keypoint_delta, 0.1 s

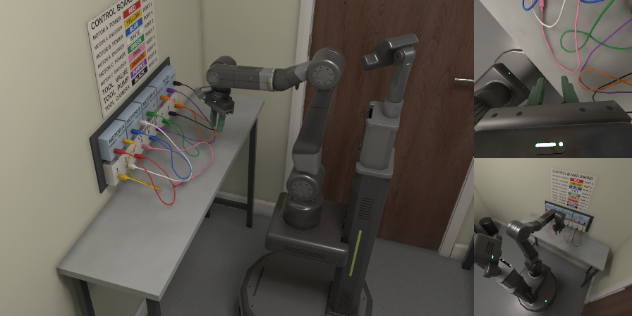R -60 1007 1519, -11 99 -7, -63 -1 78, 30. Base. Camera 1177, 1 60 80, 100 -1 0

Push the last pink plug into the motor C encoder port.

R500540484482497497487496485 B500500500
